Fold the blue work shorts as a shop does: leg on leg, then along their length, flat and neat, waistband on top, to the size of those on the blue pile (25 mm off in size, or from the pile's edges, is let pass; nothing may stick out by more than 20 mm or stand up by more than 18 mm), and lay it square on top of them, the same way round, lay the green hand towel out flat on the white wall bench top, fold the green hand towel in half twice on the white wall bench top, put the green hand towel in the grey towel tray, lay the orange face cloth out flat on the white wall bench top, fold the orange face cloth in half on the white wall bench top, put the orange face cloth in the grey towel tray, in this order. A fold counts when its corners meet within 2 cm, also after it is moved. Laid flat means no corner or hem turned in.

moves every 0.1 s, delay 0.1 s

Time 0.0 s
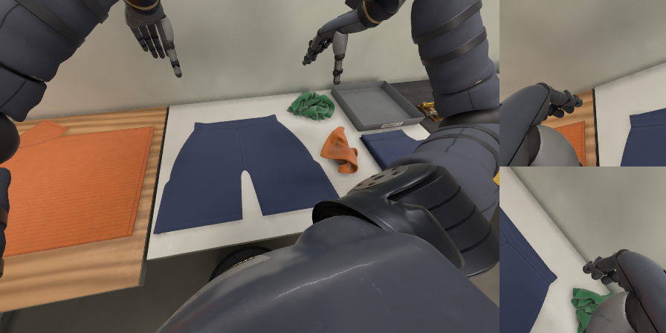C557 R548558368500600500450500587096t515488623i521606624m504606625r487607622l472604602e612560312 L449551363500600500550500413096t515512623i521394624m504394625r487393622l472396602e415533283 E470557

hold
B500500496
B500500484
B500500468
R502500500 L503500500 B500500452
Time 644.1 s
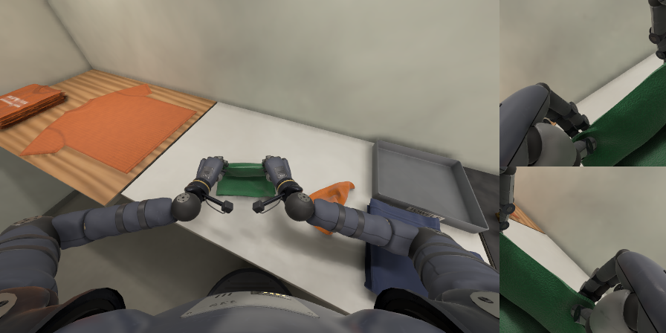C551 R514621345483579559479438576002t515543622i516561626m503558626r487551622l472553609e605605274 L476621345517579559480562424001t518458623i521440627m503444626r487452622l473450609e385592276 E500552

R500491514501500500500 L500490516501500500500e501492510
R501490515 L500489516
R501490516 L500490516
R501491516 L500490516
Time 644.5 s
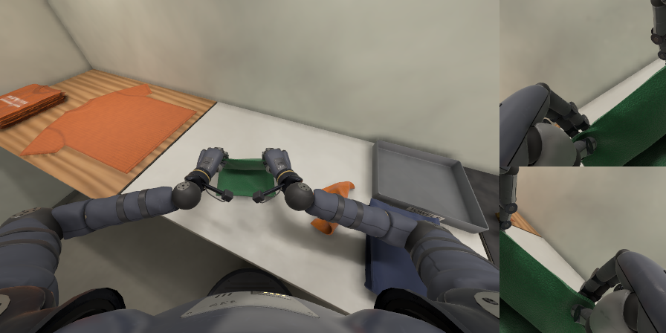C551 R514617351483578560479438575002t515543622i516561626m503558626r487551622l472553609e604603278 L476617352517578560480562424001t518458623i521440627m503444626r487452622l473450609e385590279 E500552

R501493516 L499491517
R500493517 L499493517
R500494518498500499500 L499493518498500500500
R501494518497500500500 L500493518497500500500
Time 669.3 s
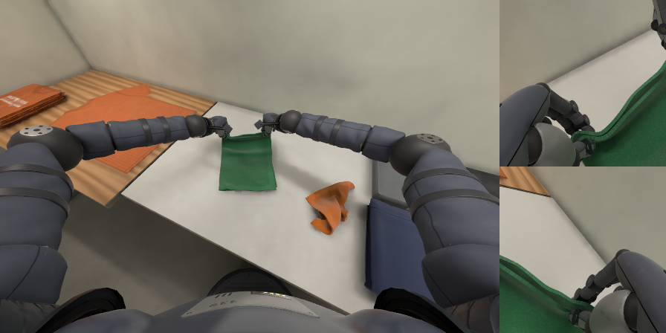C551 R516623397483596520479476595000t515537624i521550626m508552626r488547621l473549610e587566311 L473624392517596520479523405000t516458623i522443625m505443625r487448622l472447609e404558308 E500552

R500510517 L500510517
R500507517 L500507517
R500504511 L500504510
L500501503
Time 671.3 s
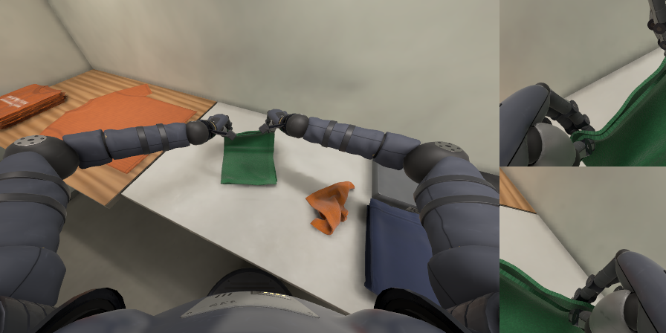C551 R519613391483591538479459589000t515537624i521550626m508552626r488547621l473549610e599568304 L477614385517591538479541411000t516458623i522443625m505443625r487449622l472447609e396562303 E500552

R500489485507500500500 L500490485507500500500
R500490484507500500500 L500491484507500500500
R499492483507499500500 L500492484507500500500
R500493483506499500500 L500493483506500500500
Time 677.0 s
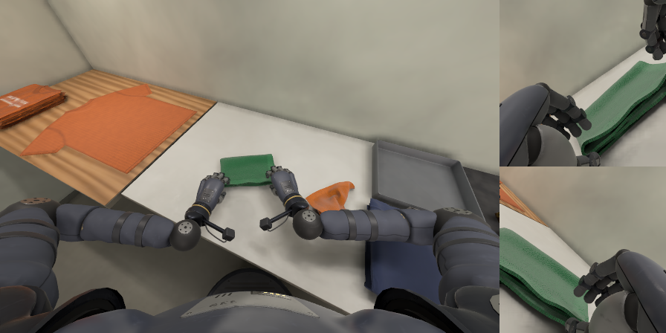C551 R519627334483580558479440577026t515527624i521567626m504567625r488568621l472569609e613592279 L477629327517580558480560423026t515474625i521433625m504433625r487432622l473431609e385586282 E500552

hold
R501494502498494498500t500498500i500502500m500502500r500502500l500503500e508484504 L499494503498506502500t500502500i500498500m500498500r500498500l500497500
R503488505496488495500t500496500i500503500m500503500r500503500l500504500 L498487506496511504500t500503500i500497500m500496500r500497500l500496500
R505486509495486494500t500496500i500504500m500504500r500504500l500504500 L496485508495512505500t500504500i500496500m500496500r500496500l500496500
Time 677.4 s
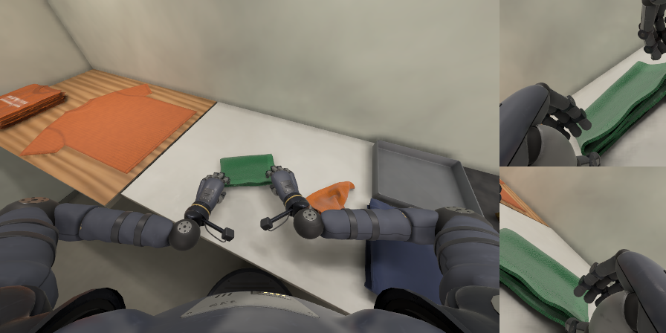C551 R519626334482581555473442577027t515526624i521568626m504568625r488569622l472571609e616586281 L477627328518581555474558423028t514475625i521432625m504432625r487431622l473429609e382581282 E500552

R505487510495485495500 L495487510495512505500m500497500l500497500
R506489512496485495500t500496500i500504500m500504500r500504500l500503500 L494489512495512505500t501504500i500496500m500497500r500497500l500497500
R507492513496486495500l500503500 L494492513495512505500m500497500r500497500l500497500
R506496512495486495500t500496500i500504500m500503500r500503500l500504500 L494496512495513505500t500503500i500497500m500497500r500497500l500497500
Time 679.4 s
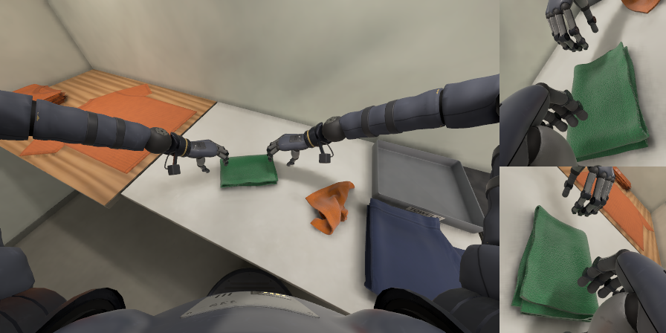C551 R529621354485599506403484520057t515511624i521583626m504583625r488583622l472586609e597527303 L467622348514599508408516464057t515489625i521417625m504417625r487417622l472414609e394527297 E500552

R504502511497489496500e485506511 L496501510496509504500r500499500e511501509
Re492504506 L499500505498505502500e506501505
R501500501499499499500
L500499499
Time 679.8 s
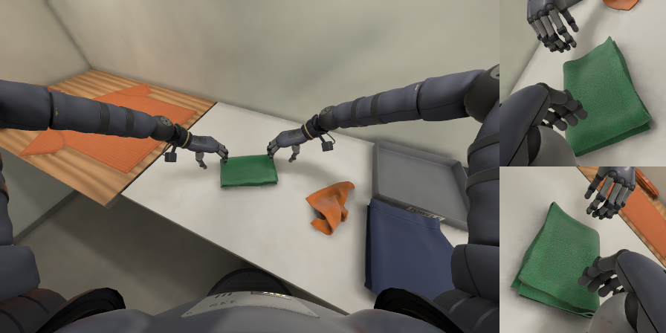C552 R531622357490599501401490508060t515510624i521584626m504584625r488585622l472587609e593528306 L466623351510600502404510474060t515491625i521416625m504416625r487415622l472413609e397528300 E500552

hold
R497501500501499501500t500503500r500499500l501499500 L502501501500501499500t501498500i500502500m500501500r500501500l500501500
R491504499500496503500t500507500i500497500m500498500e503513502 L507504501501503497500t501493500i500504500m500502500
R487506498500494504500t500502500i500500499m500499500r500498500l500498500e505521503 L510507501501504496500t500499500i500501500m500501500r500502500l500502500
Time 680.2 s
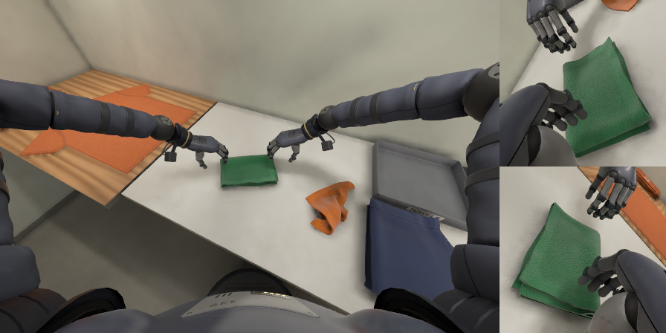C551 R530622357489599501401489507059t515511625i521584626m504584625r488585622l472587609e593530307 L466623351511599503404511475058t515490625i521417625m504416625r487416622l472414609e396530300 E500552

R486507498500493504500t500508500i500496500m500497500e504523504 L511508502501505496500t500491499i500505500m500504499e498522504
R487508499500493505500t500500499i500500499m501500500r500497500l500497500e502524504 L511508502501506496500t500501500i500501500m500502500r500502500l500502500e498523504
R489509498500492505500t500505499i500497500m500499500r500498500l500498500e501526504 L509508501501506495500
R492510499500492505500t500497500m500498500r500498500e501527503 L506509501501506495500t500503500m500501500r500502500
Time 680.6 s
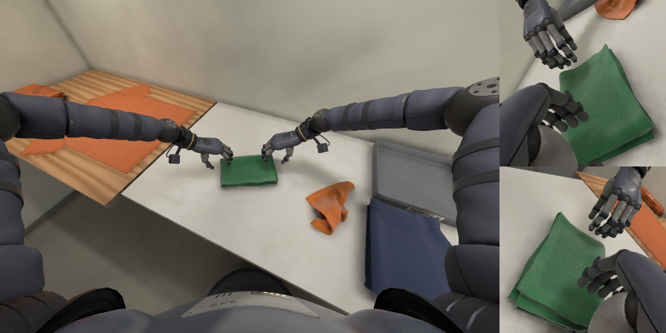C551 R524626356482598499402482497051t515516624i521582625m504582625r488582622l472584609e594541308 L471626352517598503403517483050t515485624i521420625m504419625r487417622l472416609e396539302 E500552

R495511499500494504500e500522502 L503512501501504496500
R498514499500497503500e500520501 L501514500500502497500e499511500
R499515500500499501500e500518500 L501515499500501499500e501514502
R501514500 L501514500
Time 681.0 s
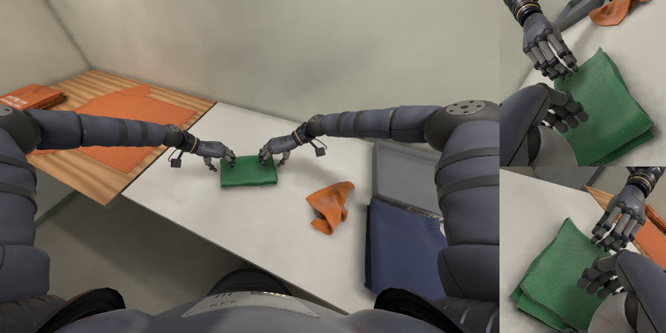C551 R522631356478597497403477489051t515514624i521580625m504580625r488581622l472583609e594550309 L473631352522597502403523489052t515487624i521420625m504420625r487419622l472417609e396546303 E500552

R500510500 L500511500
R500506500 L500506500
R500503499 L500503500
R500502499 L500502500
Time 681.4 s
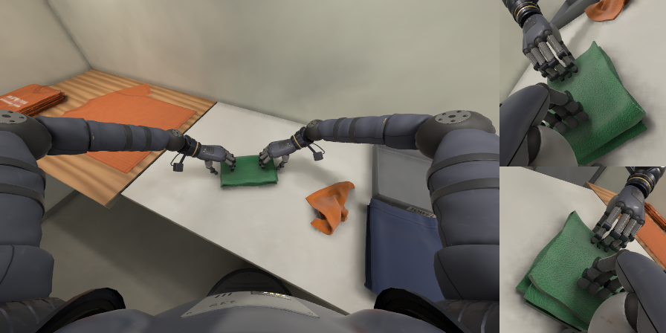C551 R522635356478597497403478489051t515514624i521580625m504580625r488581622l472583609e594552309 L473635352522597502403522489052t515487624i521420625m504420625r487419622l472417609e396548303 E500552

hold
Lm501500501
hold
hold
R499501500500500497500t500499500 L500503499500500502500m500499500
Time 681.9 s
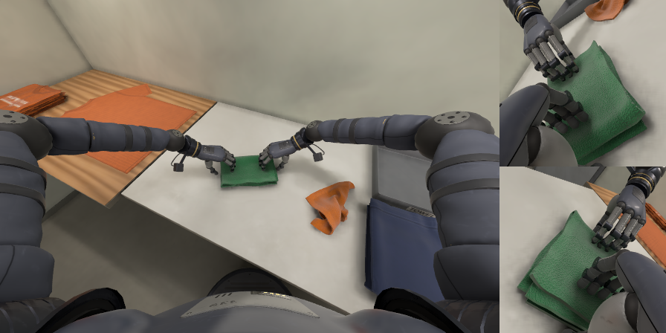C551 R522635356478597497403478489052t515514624i521580625m504580625r488581622l472583609e594552309 L473635352522598503403522489052t515487624i521420625m504420626r487419622l472417609e396548304 E500552

R499501500501500495500t500500499r500496500l500497500 L501503500499500504500t499499500m500501500r500503500l500503500
R499501500t500507499i500497500m500498500r500494500l500494500 Lt500493500i500504500m500502500r500507500l500507500
R498501500500500500500t501516498i500492499m500496499 L502502500500500500500t501485498i500508499m500505499r500506500
R498501500499500502500t500502500i500497500m500497500r500497500l500498500 L502502500t502474495i500514498m500508498r500505500
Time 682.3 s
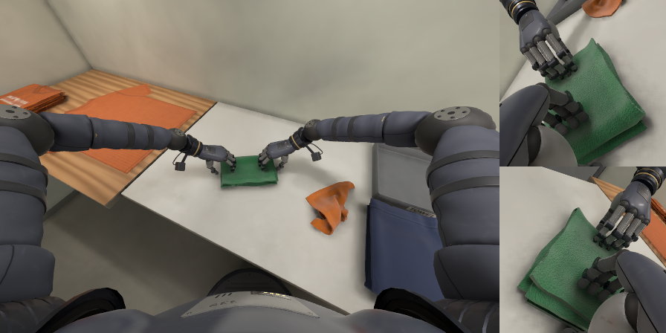C551 R521635356482598498402481489044t515520623i521578625m504579625r488577622l472578609e593550310 L473636352519598502403519489044t515481624i521422625m504422625r487424622l472423609e398547305 E500552

R498501500499500502500t500506500i500495500m500497500r500496500l500497500 L502502500500500498500t502473493i499516497m500510498r500505500l500504500
R498501500500500502500t501517496i499489498m500494499r500496500l500496500 L502502500500500498500t499506502i500501501m500502501r500502500l500501500
R497501500500500503500t503533490i499481496m500490498r500496500 L501502500500500498500t499505503i500501501m500500501r500504500l500505500
R498501500500500503500t503531489i499481496m500489498r500496500l500496500 L501502500500500497500t500495499i500507499m500503500r500504500l500505500
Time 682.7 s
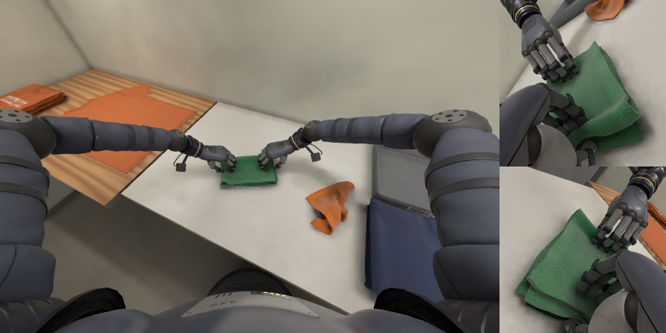C551 R520635356478597497403478489019t516537621i520568624m504573624r488572622l472574609e593552310 L475636353522597503403522489027t516471623i521429625m504427625r487428622l472426609e397549304 E500552

R498501501500500503500t502521491i500485496m500490498r500495500l500495500 L502502500500500497500t502476492i500514497m500507499r500505500
R498502500499500504500t501512495i500487497m500491499r500493500l500493500 L502502500500500497500t502475490i500514496m500508498r500504500l501504500
R498502500499500504500t501507498i500489498m500494500r500494500l500494500 L501502500500500496500t501487495i500510498m500506499r500504500l501503500
R499501500t500502501i500492499m500496501r500495500l500495500 Lt500497500i500507499m500504500r500504500l500504500
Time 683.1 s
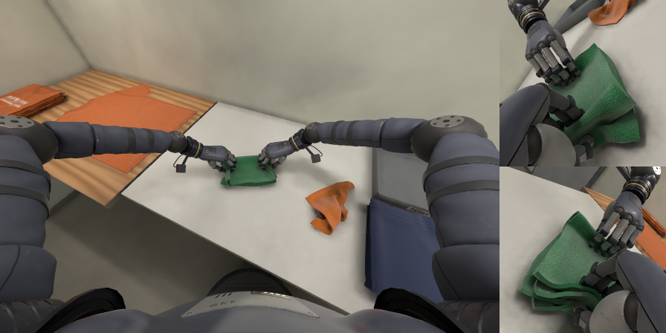C551 R519635356472596497405472489005t517545618i520564624m504565624r488566622l472568609e594555309 L476636353528596503405528489007t517455619i521435624m504432624r487433622l473432609e396552303 E500552

Rt499498502i500494499r500495500l500496500 Lt500502501i500504499m500502500
Rt499496502i500495499r500495500l500496500 Lt499504502i500503500r500504500l500503500
Rt499495503i500496500r500495500l500496500 L500502500t499505502i500502500m500501500
Rt499494503i500498500m500499500 Lt499505502i500501500l500502500
Rt499494502 Lt499505502
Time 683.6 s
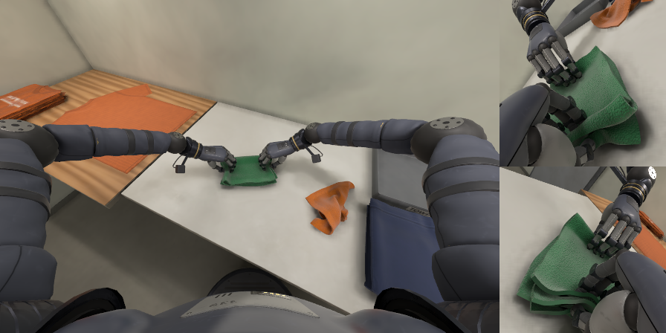C551 R519635356472596497405472489009t516539622i520562625m504564625r487561622l472561609e594555309 L476635353529596503405529489012t516462622i521436625m504433625r487436622l472436609e396552303 E500552

Rr500497499l501499500 Lr500502499
Rt500497501 Lt499504501i500500501
Rt500497501l500499500 Li500499501
Lt500503501m500500501
Rt500498501i500500501 Lt500503501r500502500
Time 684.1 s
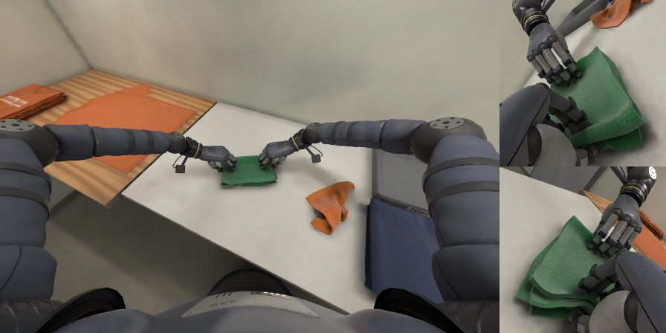C551 R519635356472596497405472489014t515534624i520562625m504564625r487560622l472560609e594555309 L476635353529596503405529489016t515466624i521436625m504434625r487437622l472436609e396552303 E500552

Rt500498501
Ll500501500
Rr500497500l500499500
R500502500500500501500i501500500r500498500 L500503500500500500500t500498500i500501500m500501500r501502499
R499502500499500503500t500499500r500500499l500502500 L501503500500500498500t500495499i500503499m500502499
R499503500499500504500t500501500i500497500m500496501 L501503500500500496500t501489497i500506499m500503499
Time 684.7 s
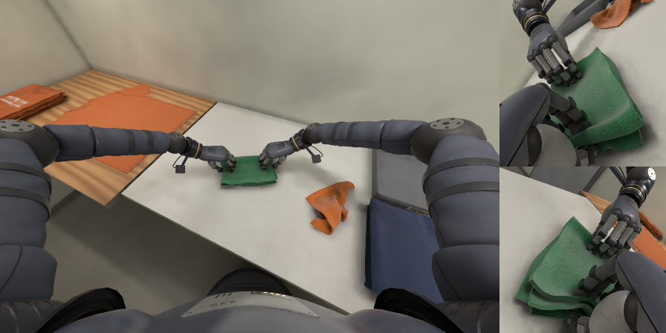C551 R519635356470595497405470489015t515533624i521562626m504563625r487559622l472560609e594556309 L476635353530595503405530489014t516464624i521436625m504435625r488438622l472437609e395553303 E500552

R498503500499500505500t500504499i500497499m501500500r500498499l500499500 L501503500501500495500t502478491i500512496m500506498r500502500l500501500
R498502500499500504500t501516495i500491497m500498499 L501502500501500496500t504470485i499517494m500509497
R498501500t503528488i499485494m500494497r500497500l501497500 L501501500500500498500i499517494m500509497r500502500
Rt504534483i499481492m500492496 Ll501501500
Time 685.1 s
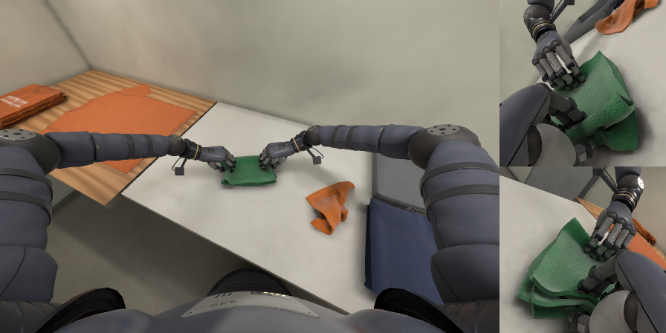C551 R518635356465594496407465490008t515537623i521560625m504562624r487558622l472559609e595559308 L477635353535593504407536490005t516457622i521438625m504437624r488439622l472438609e394557302 E500552

R499500500t504531484m501492497 L501501500m500509497r500502500
L501500500t504474486i499518493r500502500l500502500
R500500500 Lm500509497
Ri499481492m500492497r500498500l500499500 Lr500502500
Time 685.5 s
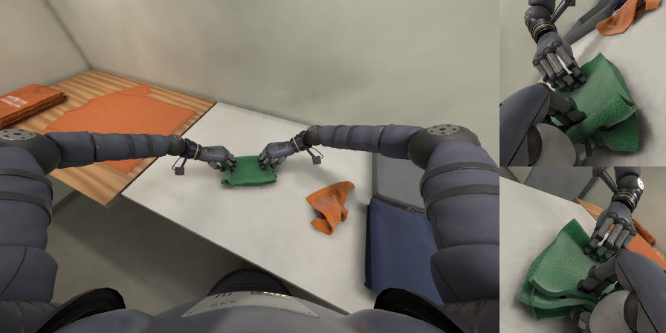C551 R518635356465594496407465490006t515539623i521559625m505561624r487558622l473558609e595559308 L477635353535593504407536490004t515457622i520438625m504437625r488441622l472440609e394556302 E500552

Rt504530485 Lt504473486m501509497
hold
Rr501497500 Li500519493l500501500
Ri498480492m500491497l500499500 Lm500510496r500502499
hold
Rt503531484 Lt503473485
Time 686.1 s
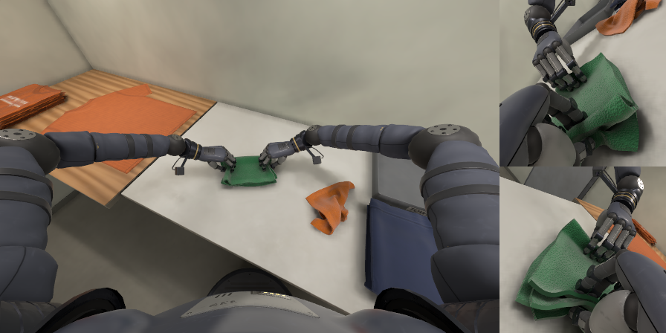C551 R518635356465594496407465490005t517539623i525558625m504560624r488557623l473557609e595559308 L477635353535593504407535490004t516457622i522438625m504438625r487442622l472441609e394556302 E500552

Ri495481492r500497499 Lr500502500
Rl500499500
R499499500m501491497 L500499500
R499497500i497479492 L500497500
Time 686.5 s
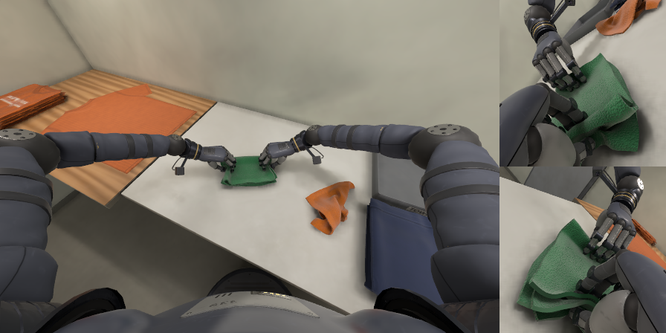C551 R517635356465594495407465490005t516540623i521559625m504560624r487556623l473556609e595559308 L477635353535593504407536490004t516457622i522439625m504438625r487442622l472441609e394556302 E500552

R500495500 L500495500
R499493500t505532483i500479491 L501493500
R499490500t507532483m500491496r500497499l500499500 L501491500
R499489500i502479491m500490496 L501489500
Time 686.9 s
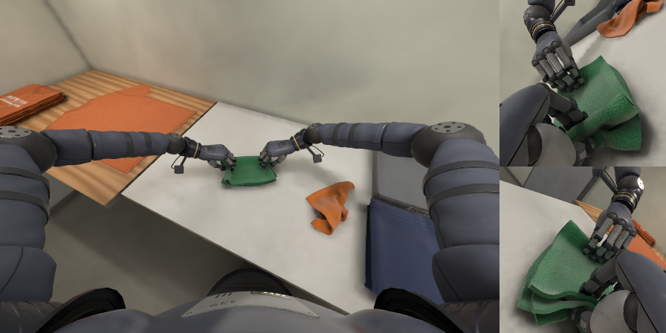C551 R517632355465594495407465490005t516539623i523558626m505560625r487556622l473556609e595557308 L477632353535594504407535490004t516457622i522439625m504438625r487442622l472441609e393554301 E500552

R499489500t504533483 L501489500l501501500
R499489500 L501488500
R499488500 L501488500
R498488500 L501488500
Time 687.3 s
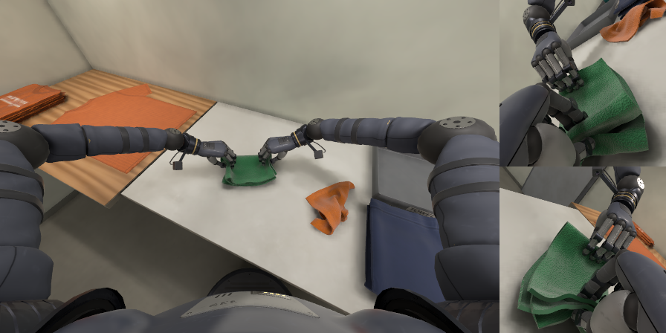C551 R517627355465594495407465490005t512539623i516558625m503560625r487554622l473555609e596553308 L478627353535594504407535490004t516457622i522439625m504438625r487443622l473442609e393551301 E500552

R499489500i504479491 L501489500
R500491499 L500491500
hold
R500498500 L500498500
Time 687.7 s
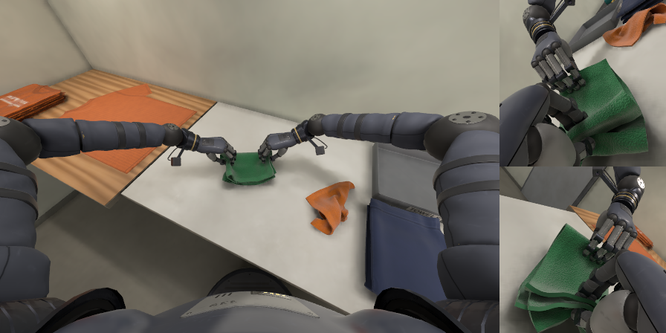C551 R516623355465594495407465490005t513539623i519558626m504560625r487554622l473555609e597551308 L478624353535594504407535490004t516457622i522439625m504438625r487443622l473442609e392548301 E500552

hold
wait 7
R500494499500501500500 L500494500
R500488498 L500488500500501500500
R500485498501502500500 L500485500500502500500
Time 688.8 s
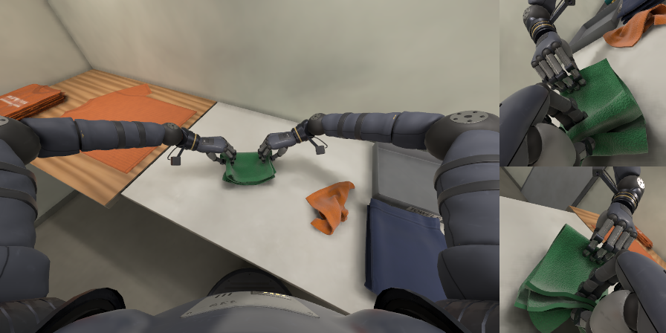C551 R516621355465594496407465490005t513539623i519558626m504560625r487554622l473555609e598549307 L478622353535594504407535490004t516457622i522439625m504438625r487443622l473442609e392547300 E500552

R500485498 L500485500
R501485499500501500500 L500485501500502500500
R501486500499502500500 L500486502
R500486501 L500486502500502500500
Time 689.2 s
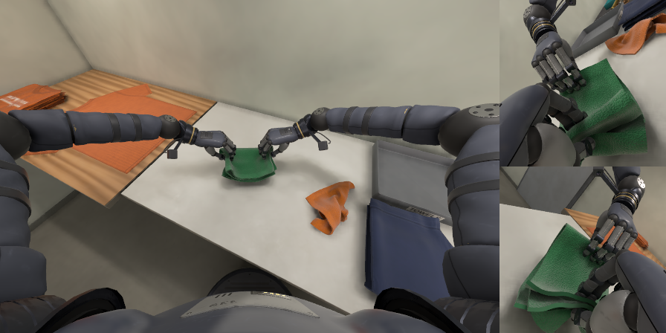C551 R517615355465594497407465492005t513539623i519558626m504560625r487554622l473555609e600545306 L478616353535594503407535492004t516457622i522439625m504438625r487443622l473442609e392543300 E500552

R500486501500502501500 L500486502500502500500
R501486501500502501500 L501486504500502500500
R502487502500502500500 L501486505500502500500
R502487503500502500500 L502487506500502500500
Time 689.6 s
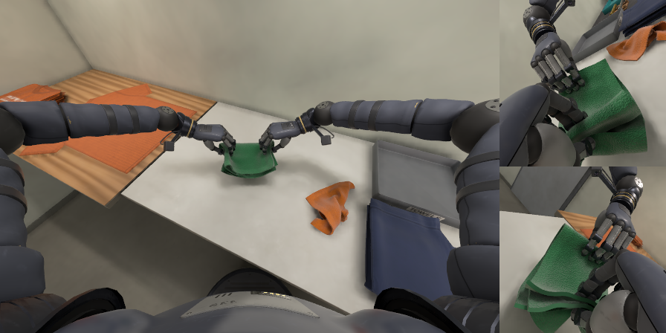C551 R517609355464593498407464495005t513539623i519558626m504560625r487554622l473555609e601542304 L478610355535594502407535495003t517457622i522438625m504438625r487443622l473442609e393540301 E500552

R501487503500502500500 L502488506500502500500
R502487503500502500500 L502487507500502500500
R502487504500502500500 L502487508500502500500
R502488504500502500500 L503488507500502500500
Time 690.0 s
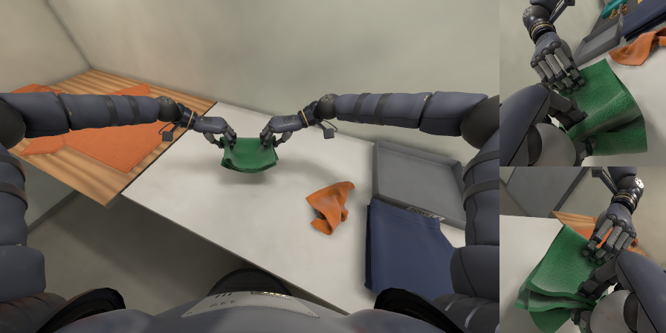C551 R518604357464593499407464498005t513539623i519558626m504560625r487554622l473555609e602539303 L479604357535594501406535498003t517457622i522438625m504438625r487443622l473442609e396538302 E500552

R502489504500502500500 L503489507500502500500
R502493503 L501493504
L500497501i498520492
hold
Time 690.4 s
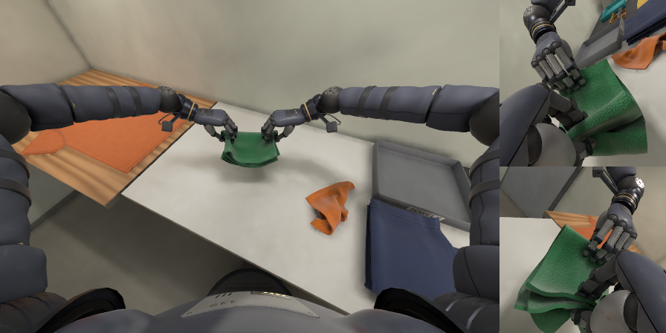C551 R518600358464593499407464500005t513539623i519558626m504560625r487555622l473555609e602537303 L480601360535594500406535500003t517457622i522438625m504438625r487443622l473442609e398537303 E500552

hold
Lt503472485
L500500500
hold
Lm500510496
hold
Lr500501499
hold
B500500502
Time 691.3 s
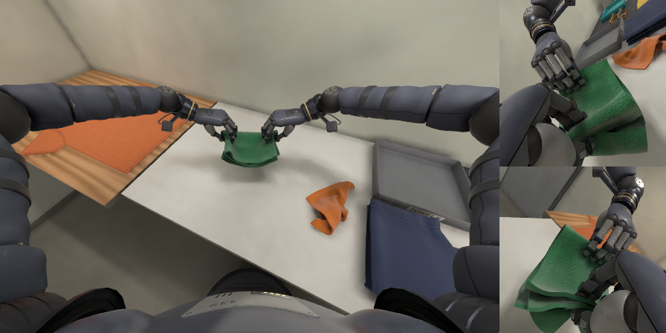C551 R518600358464593499407464500005t513539623i519558626m504560625r487555622l473555609e602537303 L480601360535594500406535500003t517457622i522438625m504438625r487443622l473442609e398537303 E500552

Lr500501500 B500500507
B500500515
B500500525
R498500500 L498500500 B500500533
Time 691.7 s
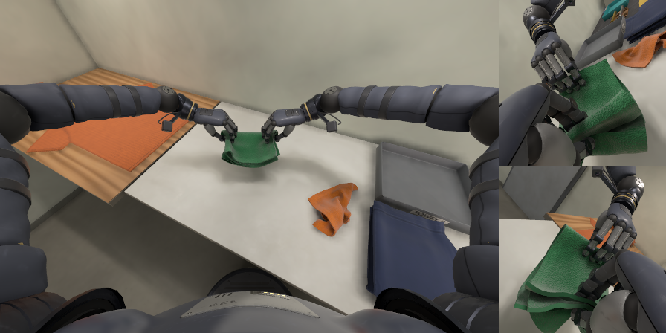C551 R518600358464593499407464500005t513539623i519558626m504560625r487554622l473555609e602537303 L480601360535594500406535500003t516457622i522438625m504438625r487443622l473442609e397537303 E500552

B500500541
B500500548
L499499499 B500500555
R499499499 B500500561
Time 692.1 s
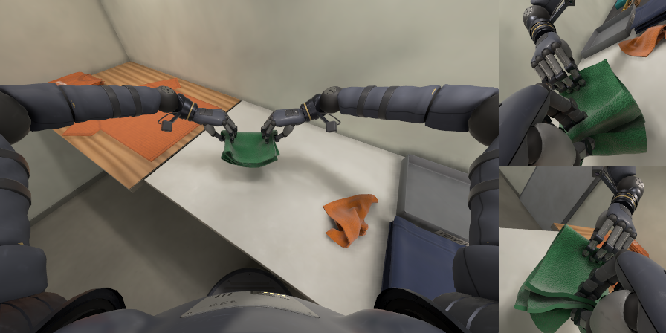C551 R518600359464593499407464500005t514540623i519558626m504560625r487554622l473555609e602537303 L479601360535594500406535500003t516457622i522438625m504438625r487443622l473442609e397537303 E500552

B500500567
L499500500 B500500572
B500500576
B500500579
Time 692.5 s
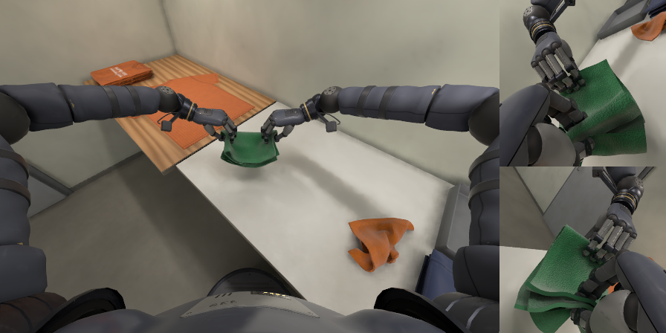C551 R518600358464593499407464500005t514540623i519559626m504560625r487554622l473555609e602537303 L479601360535594500406535500003t515457622i522439625m504438625r487443622l473442609e397537303 E500552

L499499499 B500500581
B500500583
R499499500 B500500583
B500500583
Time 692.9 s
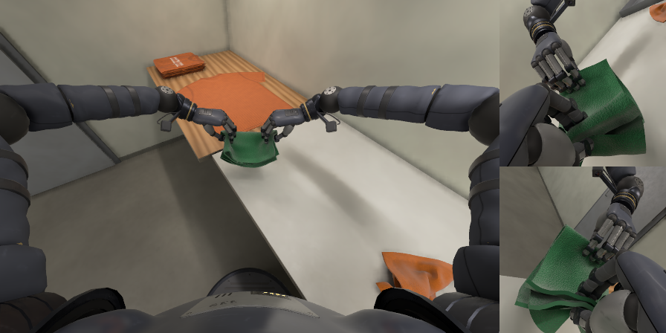C551 R518600359464593499407464500004t515540623i519559626m504560625r487554622l473555609e602537303 L479601360535594500406535500003t514457622i522439625m504438625r487443622l473442609e397537303 E500552

B500500582
B500500580
R501500499 B500500576
B500500572
